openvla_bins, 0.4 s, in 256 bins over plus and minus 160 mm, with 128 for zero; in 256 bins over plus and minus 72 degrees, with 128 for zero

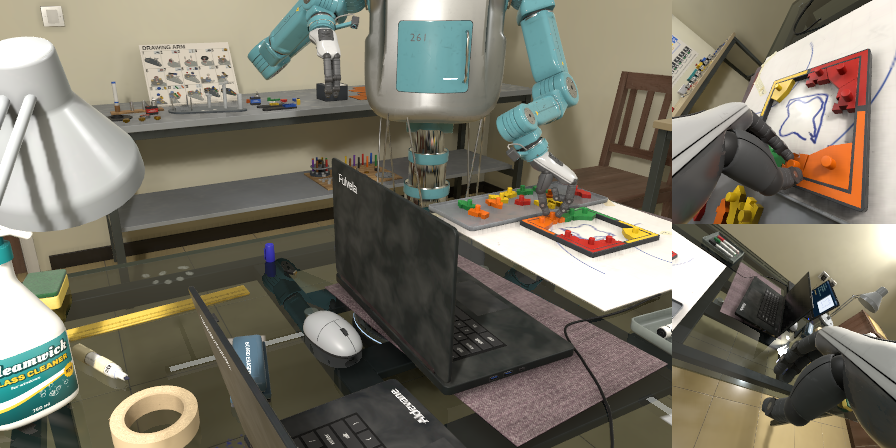R -12 -312 1268, 1 93 37, 9 37 -93, 31, tips 15 24 124, 24 70 125, 6 70 125. L 502 -30 1256, 1 92 38, -95 -11 28, 4, tips 15 -32 124, 16 -58 125, 6 -43 71. Base. Camera 469, -1 -93 -37

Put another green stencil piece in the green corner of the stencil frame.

128 128 128 128 128 128 85 128 128 128 128 128 128 128 128 128 132 105 141 128 124 127 30 128 131 128 127 123 128 128 128 129 128 128 128
